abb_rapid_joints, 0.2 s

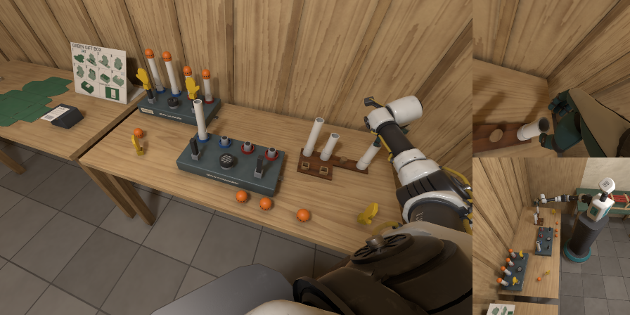R joints 14 62 57 29 -62 54, 348 -798 176, 0 -2 -100, 26 -96 2, 49, tips 15 15 124, 21 79 126, 4 80 125, -12 79 122, -28 82 109. Torso joints 420. Base. Head -25 48. Camera 64 -41 721, 60 -28 -75, -42 -91 0
MoveAbsJ [14.5,62.2,56.6,28.8,-62.0,53.9], vmax, fine, tool0;
g_MoveTo 49.5;
Set_thumb [14.9,14.7,124.3];
Set_index [20.9,78.8,125.5];
Set_middle [3.9,79.6,125.0];
Set_ring [-12.1,79.5,121.8];
Set_little [-27.9,81.6,109.2];
Set_torso [419.9];
Set_base [0.0,0.0,0.0];
Set_head [-24.9,48.1];

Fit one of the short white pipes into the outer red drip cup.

MoveAbsJ [15.2,59.5,54.1,26.2,-59.6,53.9], vmax, fine, tool0;
g_MoveTo 48.9;
Set_thumb [15.0,14.8,124.3];
Set_index [20.9,79.7,125.5];
Set_middle [3.9,79.0,124.9];
Set_ring [-12.1,79.3,121.8];
Set_little [-27.9,81.7,109.2];
